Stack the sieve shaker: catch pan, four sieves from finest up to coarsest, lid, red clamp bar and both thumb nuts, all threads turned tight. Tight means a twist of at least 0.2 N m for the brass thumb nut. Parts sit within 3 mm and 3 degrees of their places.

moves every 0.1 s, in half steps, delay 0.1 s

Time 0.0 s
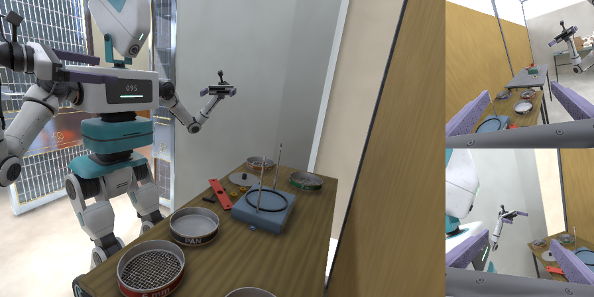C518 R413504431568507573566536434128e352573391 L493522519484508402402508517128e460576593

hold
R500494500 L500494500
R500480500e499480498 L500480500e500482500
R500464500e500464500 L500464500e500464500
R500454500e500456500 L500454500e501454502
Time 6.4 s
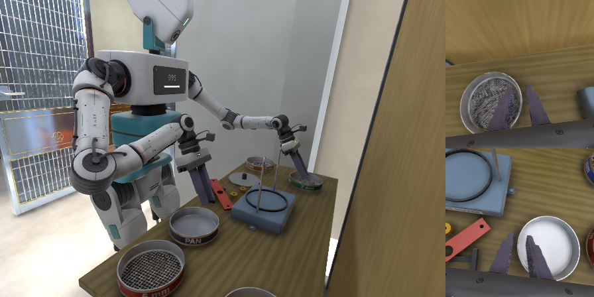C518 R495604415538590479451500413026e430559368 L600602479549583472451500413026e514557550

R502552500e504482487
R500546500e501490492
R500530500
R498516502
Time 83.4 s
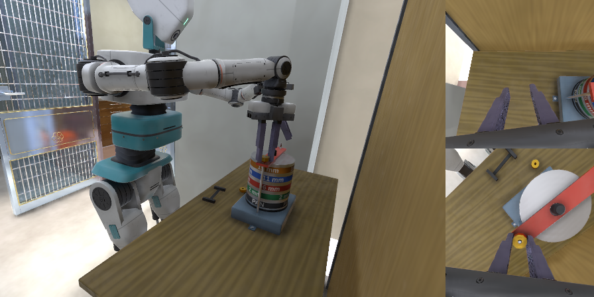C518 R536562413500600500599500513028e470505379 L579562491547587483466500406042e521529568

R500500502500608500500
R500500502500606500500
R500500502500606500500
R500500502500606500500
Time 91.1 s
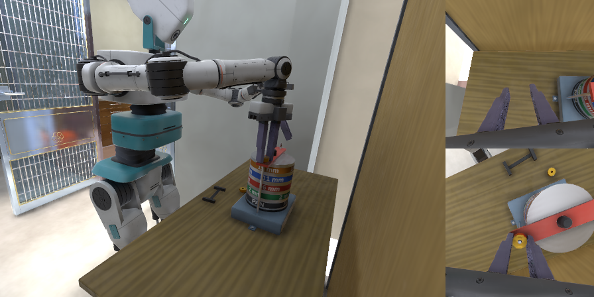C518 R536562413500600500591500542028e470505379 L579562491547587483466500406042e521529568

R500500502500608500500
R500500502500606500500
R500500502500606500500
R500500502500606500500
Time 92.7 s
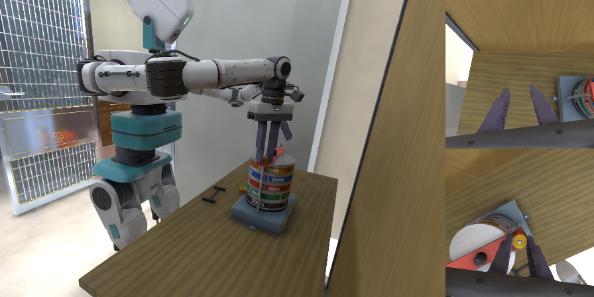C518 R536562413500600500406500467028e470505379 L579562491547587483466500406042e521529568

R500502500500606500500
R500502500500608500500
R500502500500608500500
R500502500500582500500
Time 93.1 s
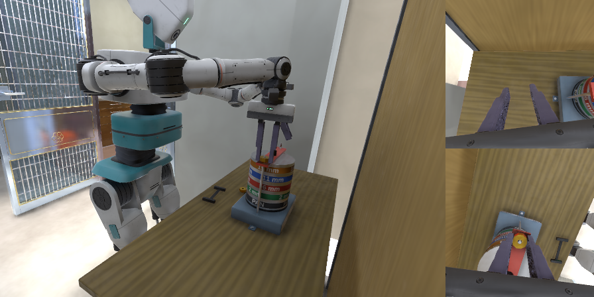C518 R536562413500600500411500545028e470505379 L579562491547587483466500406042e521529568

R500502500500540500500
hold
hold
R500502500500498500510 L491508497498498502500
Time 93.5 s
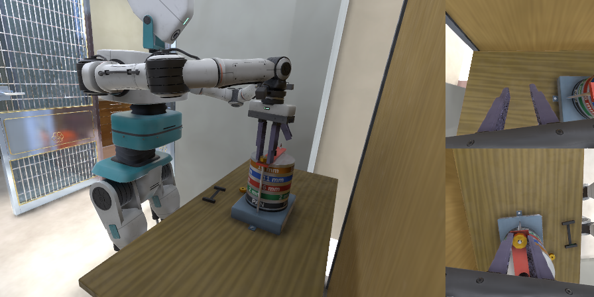C518 R536562413500600500427500568028e470504379 L579562491547587483466500406042e521529568

R500502500500492500500 L480518491499494506500
R500502500500454500500 L465534484498490511500
R500502500500414500500 L447550479499484516500
R500500500500396500500 L434562473498480523500
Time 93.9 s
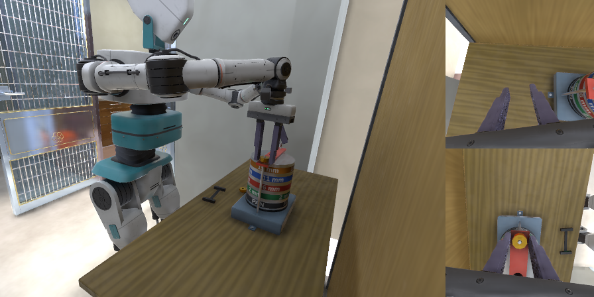C518 R536563413500600500413500549038e470505379 L573567489542589485472497404042e521530567

R500498500500394500500 L425568469498478525500
R500498500500394500500 L421572469500478524500
R500500500500394500500 L421572469500478524500
R502500500500394500500 L423572469500476524500
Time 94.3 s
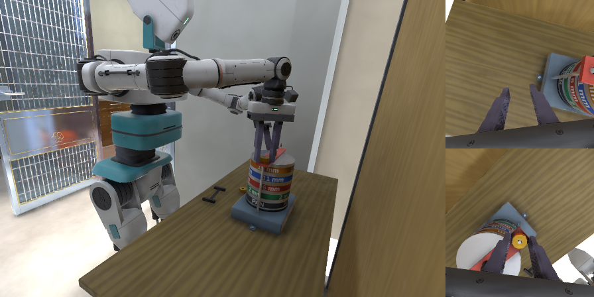C518 R536562413500600500404500472038e470505379 L556582482528596490489493401042e522537560

R502500500500392500500 L423572467502476524500
R500500500500392500500 L425572467504476524500
R500500500500394500500 L429572466504476522500
R500500500500394500500 L441568466504478520500
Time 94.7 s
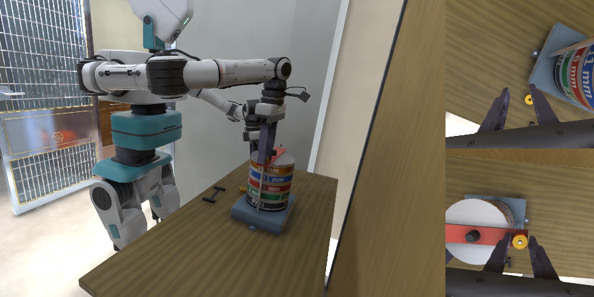C518 R536562413500600500455500411038e470505379 L540598475512599496509495401042e520547551

R500500500500392500500 L454560468503482518500
R500500500500392500500 L469542477504486511500
R500500500500394500500 L481526485503492506500
R500500500500394500500 L493512493
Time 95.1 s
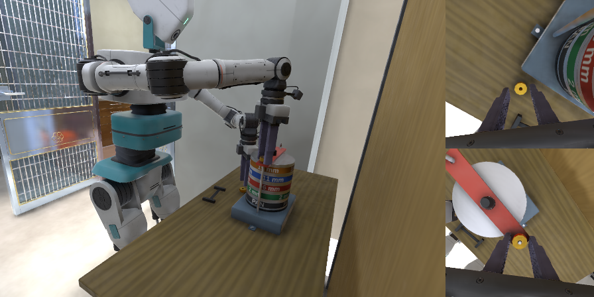C518 R536562413500600499533499406038e470505379 L531609469501600500522500403042e517554543

R500500500500394502500
R500500500500394502500
R500500502502392500500
R500500500502392500500
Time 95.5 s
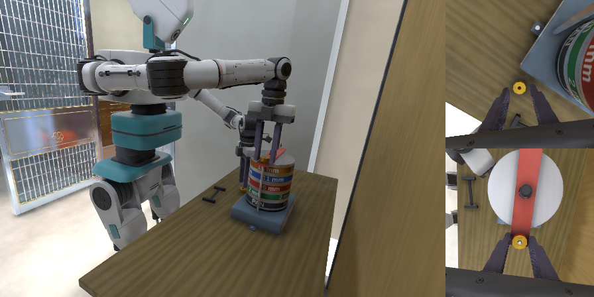C518 R536562413500600500591500458038e470505379 L530611469501600500523500403042e517554542

R500500500500394500500 L500500500500500502500
R500500500500394500500
R500500500500392500500
R500500500500392500500
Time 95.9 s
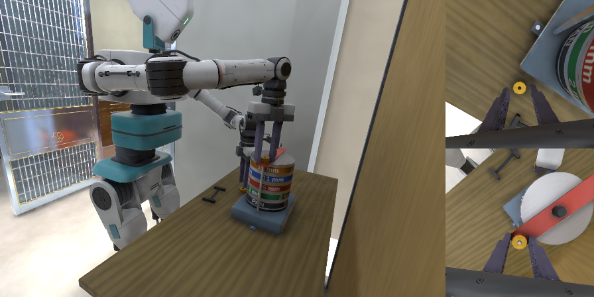C518 R536562413500600500593500537038e470505379 L530611469500600500523500403042e517554542

R500500500500394500500
R500500500498394500500
R500500500498394500500
R500500500500394500500
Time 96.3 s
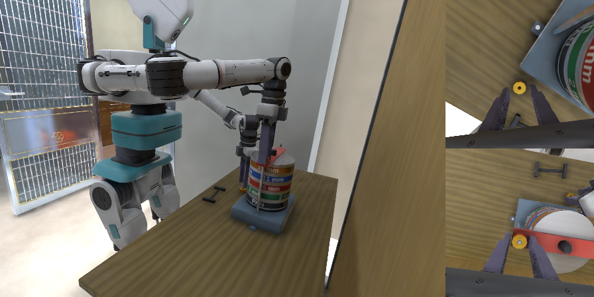C518 R536562413500600500537500593038e470505379 L530611469500600500523500403042e517554542

R500500500500400500500
R500500500500438500500
R500500500500478500500
hold
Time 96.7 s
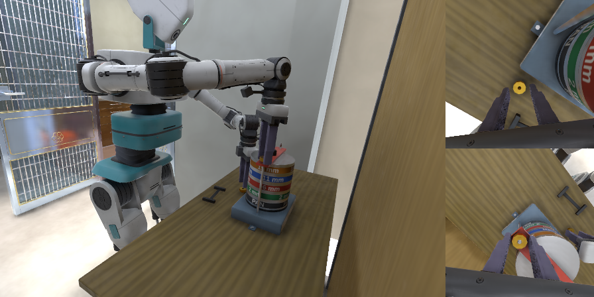C518 R536562413500600500481500598038e470505379 L530611469500600500523500403042e517554542

hold
R500500500500500500462 L500506500
R500500500500508500500 L500516500
R500500500500546500500 L500528500
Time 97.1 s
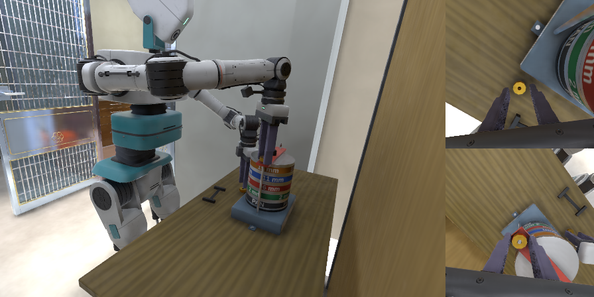C518 R536562413500600500481500598038e470505379 L530611469500600500523500403042e517554542

R500500500500586500500 L500536500
R500500500500602500500 L500532500
R500500500500606500500 L500520500
R500500500500606500500 L500508500
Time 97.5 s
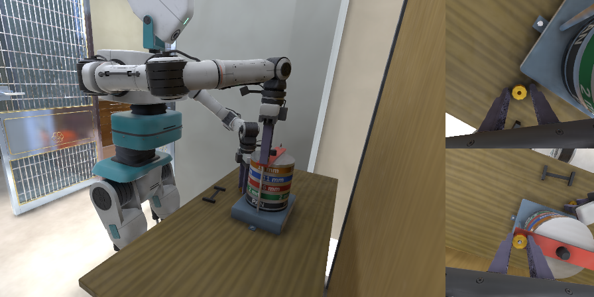C518 R536562413500600500542500591028e470505379 L530618469500600500523500403042e515556542

R500500502500606500500 L500502500
R500500502500608500500
R500500502500608500500
R500500502500606500500
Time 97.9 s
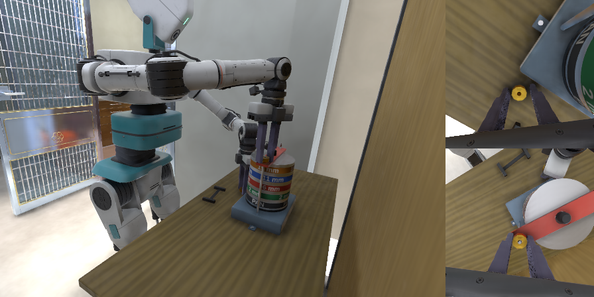C518 R536562413500600500595500532028e470505379 L530619469500600500523500403042e515557542

R500500502500606500500
R500500502500608500500
R500500502500608500500
R500500502500606500500
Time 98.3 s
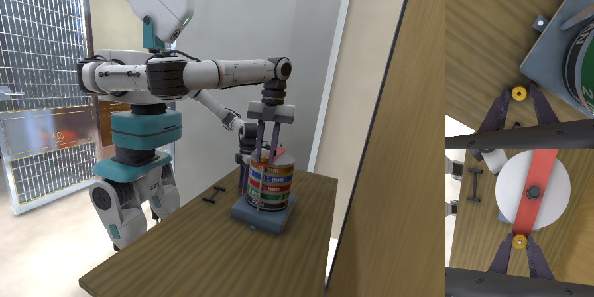C518 R536562413500600500589500454028e470506379 L530619469500600500523500403042e515557542

R500500502500606500500
R500500502500608500500
R500500502500608500500
R500500502500606500500
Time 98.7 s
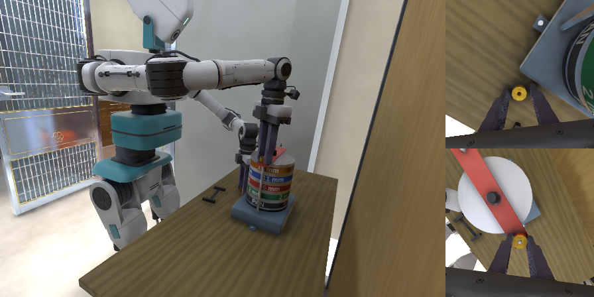C518 R536563413500600500528500404028e470506379 L530619469500600500523500403042e515557542

R502500502498606500500
R502500500498606500500
R502500500498606500500
R500500500498608500500
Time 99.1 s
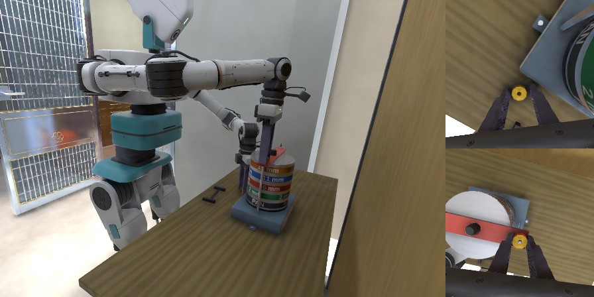C518 R536563413500600500450500413028e470506379 L530619469500600500523500403042e515557542

R500500500498608500500
R500500500498606500500
R500500500498606500500
R500500500498608500500e500494502
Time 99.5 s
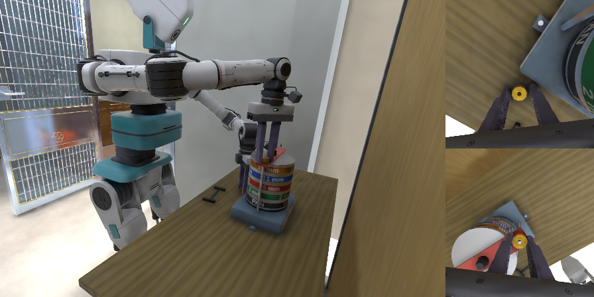C518 R536563413500600500403500476028e470506379 L530619469500600500523500403042e515557542

R500500500498608500500
R500500500500608500500
R500500500500600500500
R500500500500562500500
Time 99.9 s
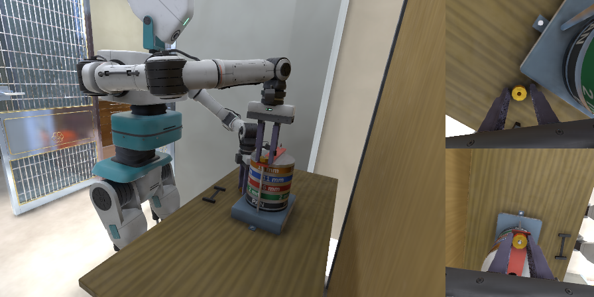C518 R536563413500600500415500553028e470505379 L530619469500600500523500403042e515557542

hold
hold
hold
R500500500500500500516 L500500500500500500460
L500500500500500500460
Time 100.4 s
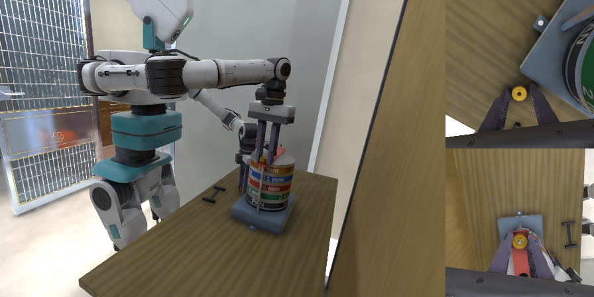C518 R536563413500600500426500568028e470505379 L530619469500600500523500403042e515557542

L500500500500500500460
L500500500500500500472
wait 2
R500494500 L500494500
R500482500 L500482500
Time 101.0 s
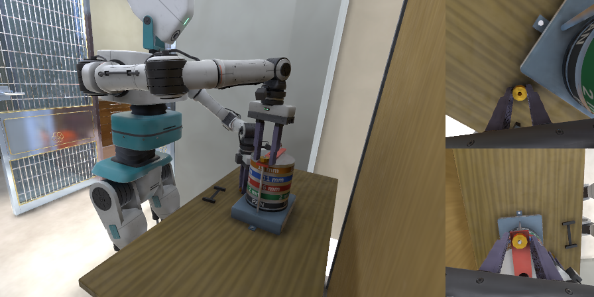C518 R536563413500600500426500568044e470505379 L530619469500600500523500403028e515557542

R500472500500496500500 L499460504500490500500
R500470500500490500500 L496436511500474500500
R500474500498478498500 L497416515500462500500e523466512
R498482498498460498500 L503402516500454500500e537440514
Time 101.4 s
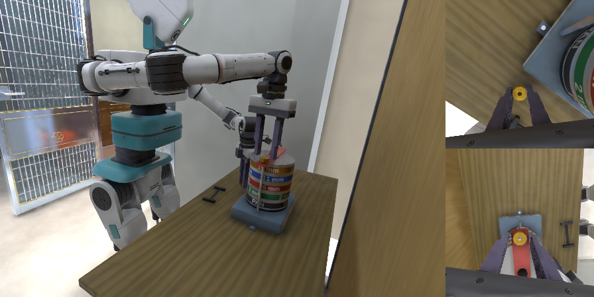C518 R536558413500600500424500565044e470503379 L530610470500600500532500405028e517555543

R497488494497440496500 L509398506500450500500e543422504
R494488491497424494500 L517400493500448502500e543412490
R490490488495414495500 L527402479500448502500e539406479
R489494486493410495500 L534404472500450502500e533402470
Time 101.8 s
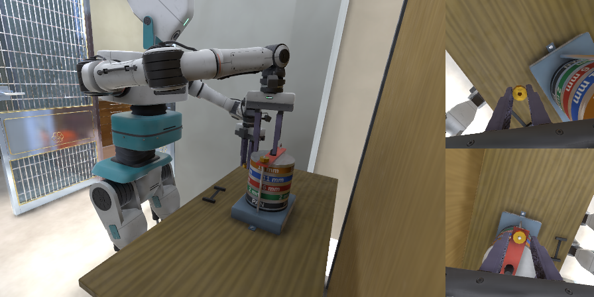C518 R535554412504600499404504528044e468501377 L532589471501600500564499423028e525540544

R489498486493410495500 L539408467500450500500e526400465
R487500484491410496500 L542410462500450500500e518400462
R487500484489410496500 L547416459498450500500
R487502486489410496500e492500487 L557426455498450498500e501414451
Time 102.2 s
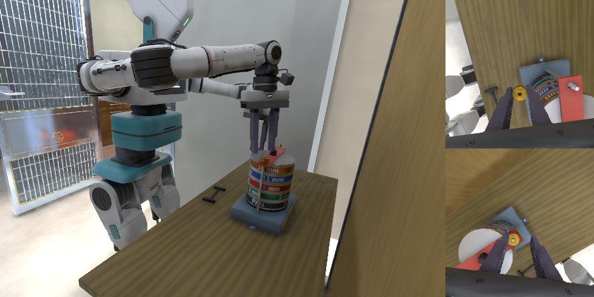C518 R533554409509600497408507461044e464501372 L540568464500600500588500452028e531518536

R489504486487410496500e478500478 L565444454500452498500e496418444
R489504484487410496500 L571462455500454498500
R489504484485410497500 L560484463500464498500
R489506484484410499500 L544500476500476498500
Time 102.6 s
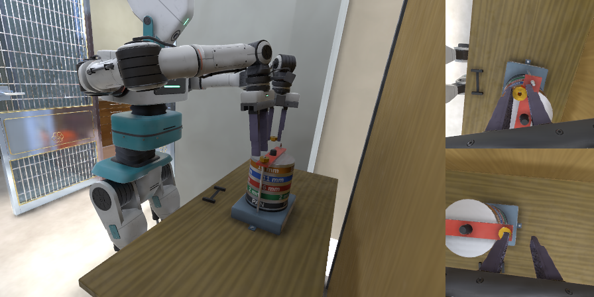C518 R530554406515599495454503411044e459501367 L553555454499600500599501488028e530503524

R489506484482410499500 L525504489498488498500
R489506486482410499500 L509504496
R489506486480412500500
R489508486477412498500 L500500500502500500500
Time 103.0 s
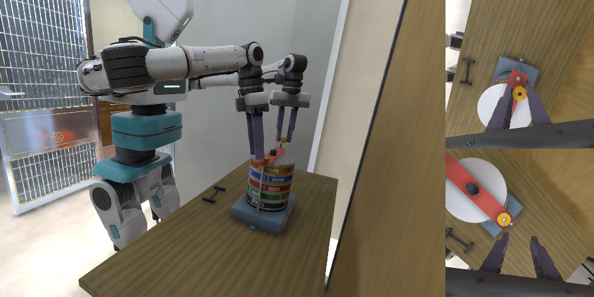C518 R528555402520598494520490403044e455503363 L560555451500600499600500499028e529502518

R491510483477412498500 L498500500
R491508483476412500500
R491508485474412501500
R492508487474412503500
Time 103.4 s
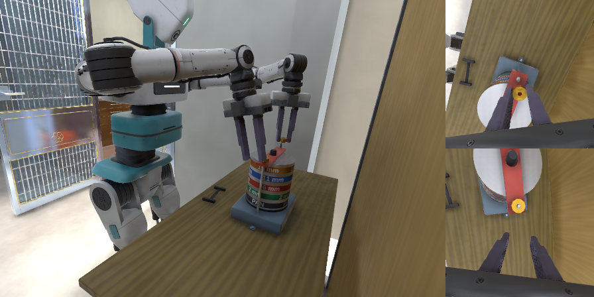C518 R526557399526596492575475439044e449504359 L560555451500600500600500499028e529502518

R491510485472414503500e477498486
R493510483472414501500e475496486
R491508483470414501500e473496487
R491508485468414502500
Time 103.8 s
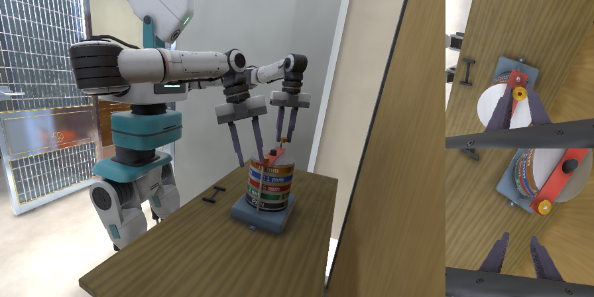C518 R524559396531595490595469504044e444503356 L560555451500600500600500499028e529502518

R493508485468416504500
R491508485468416504500
R494508487470424503500
R494508487472436503500
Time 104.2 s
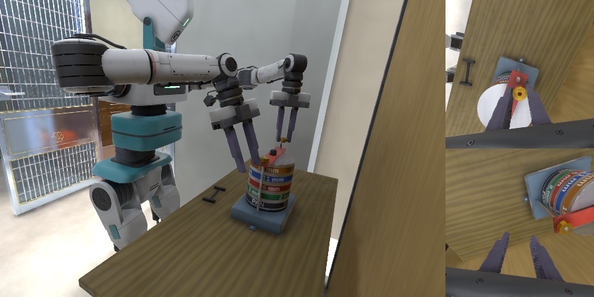C518 R522561392536593489572480566044e439504353 L560555451500600500600500499028e529503518

R496506491478452502500
R497504494486468501500
R498502498492482501500
hold
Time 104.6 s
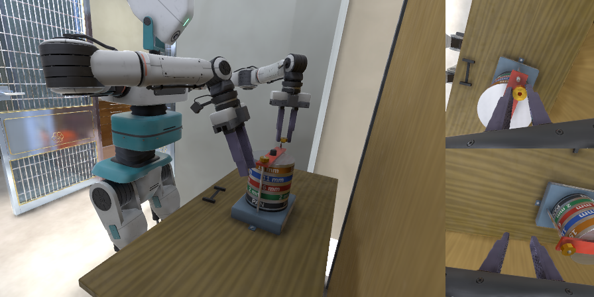C518 R521562390539591488542494590044e436504352 L560555451500600500600500499028e529503518

hold
hold
L500500502
L501500504
L501502508
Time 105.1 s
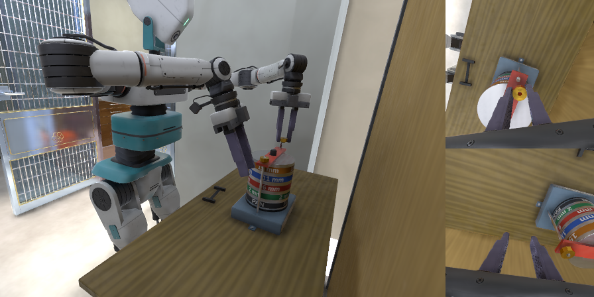C518 R521562390539591488539495592044e436504352 L560555451500600500600500499028e529503518

L500502510
L500502510
L499502508
L500502510500500502500
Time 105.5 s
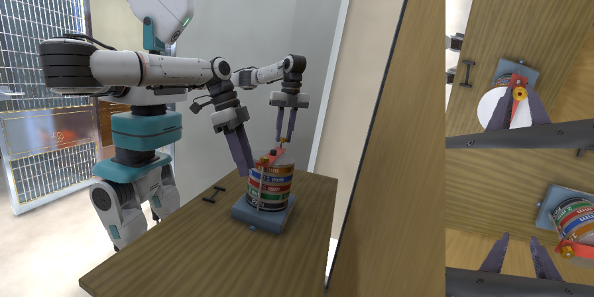C518 R521562390539591488540495592044e436504352 L560556453500600500600500499028e529503520

L500500510
L500502510
L499504508
L499506506
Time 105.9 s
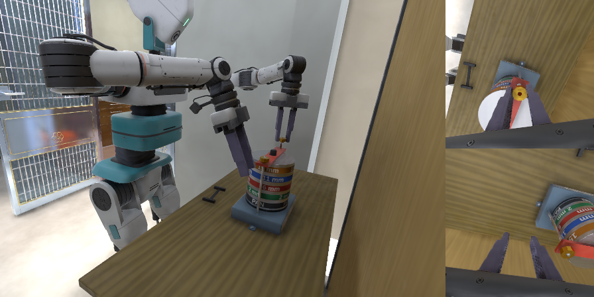C518 R521562390539591488540495592044e436504352 L560556455500600500600500499028e530503522

L501508504
L500510502
L500510500
L500510500
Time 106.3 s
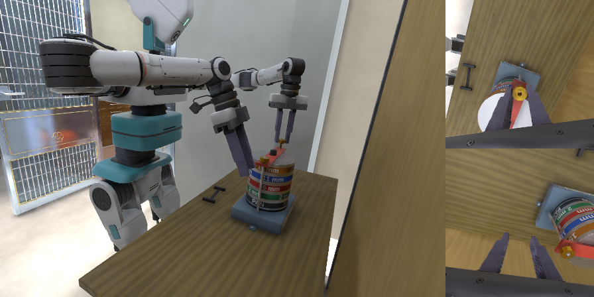C518 R521562390539591488540495592044e436504352 L560558456500600500600500499028e530504523

L500512500
L500512500
L500510500
L500506500
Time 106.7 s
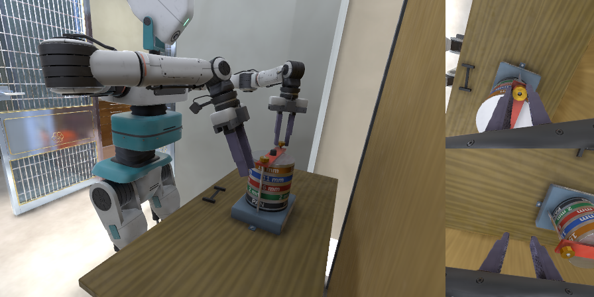C518 R521562390539591488540495592044e436504352 L560561456499600500600501499028e530506524

L500504500
hold
hold
L500502500500544500500
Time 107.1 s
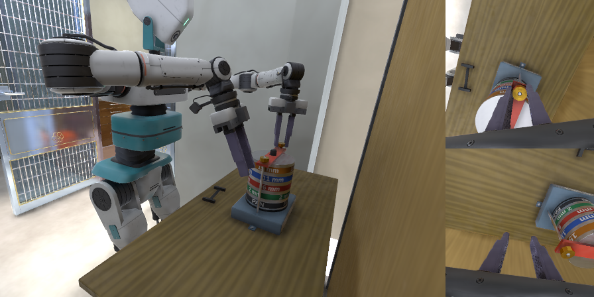C518 R521562390539591488540495592044e436504352 L560561456499600500600501499028e530506524

L500502500498590500500
L500502500498606498500
L500502500498606498500
L500502500498606500500
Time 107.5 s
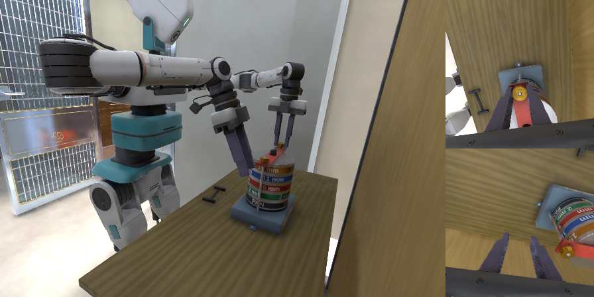C518 R521562390539591488540495592044e436504352 L560561456499600500581501441028e530506524

L500502500498608500500
L498502500498608500500
L498502500498608500500
L498502500498608500500
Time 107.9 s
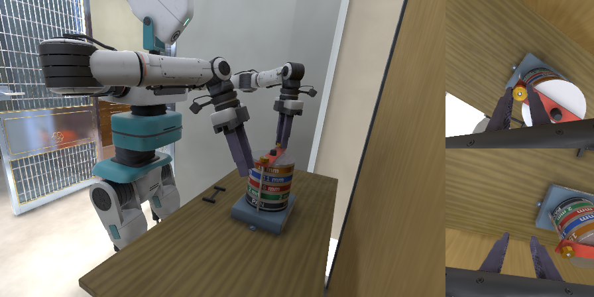C518 R521562390539591488540495592044e436504352 L560561456500600501513501401028e530506523

L498502502498606500500
L498502502498606500500
L498502502498608502500
L498502502498608502500
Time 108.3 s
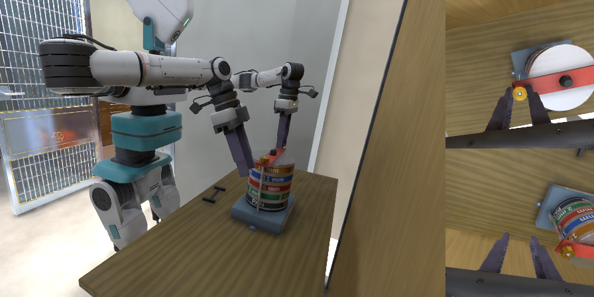C518 R521562390539591488540495592044e436504352 L560562455500600500437500422028e530506524

L498502502498606502500
L498502502498606502500
L499502504498608502500
L501502504500608502500
